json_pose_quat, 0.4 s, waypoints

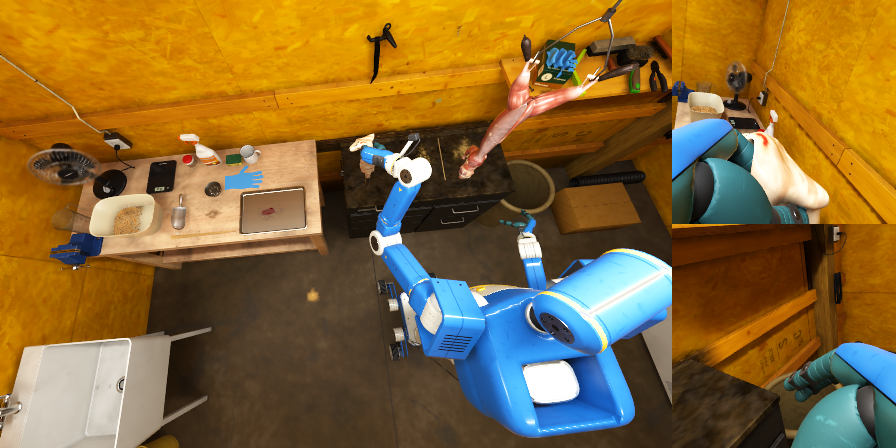R 435 -345 1047, 74 19 -65, 25 -97 0, 96, tips 15 -12 123, 21 106 124, 4 106 125. L 655 326 1487, 83 -8 -55, -10 -99 -1, 0, tips 16 -40 124, 22 -50 126, 4 -46 124. Base. Camera 146 466 2231, 31 2 -95, -13 -99 -6
{"right": {"position": [0.435, -0.345, 1.047], "rotation": [0.054, -0.900, -0.113, -0.417], "gripper": 0.096, "thumb": [0.015, -0.012, 0.123], "index": [0.021, 0.106, 0.124], "middle": [0.004, 0.106, 0.125]}, "left": {"position": [0.655, 0.326, 1.487], "rotation": [0.022, 0.880, -0.046, 0.473], "gripper": 0.000, "thumb": [0.016, -0.040, 0.124], "index": [0.022, -0.050, 0.126], "middle": [0.004, -0.046, 0.124]}, "base": [0.000, 0.000, 0.000]}

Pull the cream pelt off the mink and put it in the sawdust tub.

{"right": {"position": [0.435, -0.344, 1.047], "rotation": [0.053, -0.900, -0.113, -0.417]}, "left": {"position": [0.655, 0.328, 1.486], "rotation": [0.023, 0.880, -0.046, 0.473], "thumb": [0.021, -0.079, 0.102], "index": [0.017, -0.022, 0.110], "middle": [0.006, -0.034, 0.118]}, "base": [0.019, 0.101, 0.009]}
